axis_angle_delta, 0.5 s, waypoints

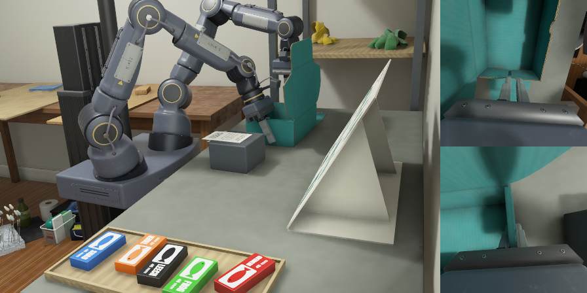R 485 58 823, 42 -1 -91, -3 -100 -1, 9. L 470 282 903, 0 0 -100, -100 3 0, 11. Base. Camera 950 -1160 1237, -44 84 -31, 89 45 -6

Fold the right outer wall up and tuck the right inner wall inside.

right position: 0.0 -0.1 -0.2; rotation: -0.19 0.08 -0.98 0.5; gripper: 0.7
left position: 0.1 9.0 0.3; rotation: -0.01 0.00 1.00 35.7; gripper: 0.0
base: 0.0 0.0 0.0
